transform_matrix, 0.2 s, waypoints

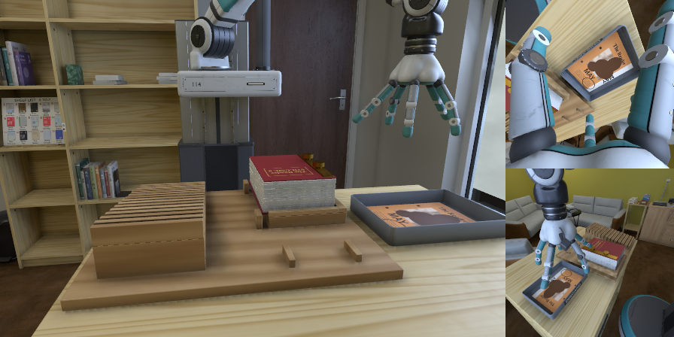R 526 442 203, -1 1 -100, 100 3 -1, 158, tips 0 -91 146, 112 -36 130, 52 72 147, -53 72 147, -111 -36 131. Base. Camera 1215 17 303, -96 10 -26, 10 99 -1
matrix: -0.031 1.000 -0.007 0.526 1.000 0.031 0.007 0.442 0.007 -0.007 -1.000 0.203; gripper: 0.158; thumb: 0.000 -0.091 0.146; index: 0.112 -0.036 0.130; middle: 0.052 0.072 0.147; ring: -0.053 0.072 0.147; little: -0.111 -0.036 0.131
base: 0.000 0.000 0.000

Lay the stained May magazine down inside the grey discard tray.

matrix: -0.030 1.000 -0.001 0.523 1.000 0.030 -0.001 0.441 -0.001 -0.001 -1.000 0.205; thumb: 0.000 -0.090 0.146; index: 0.114 -0.037 0.128; ring: -0.052 0.072 0.147; little: -0.114 -0.037 0.127
